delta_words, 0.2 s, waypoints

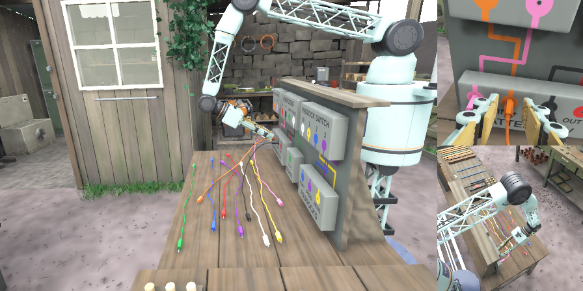R 233 350 1208, 87 50 -1, -1 0 -100, 39. Camera 494, -1 32 95, 100 4 0

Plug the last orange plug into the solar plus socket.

R left 40 up 15 near 13 cw 2 open 5
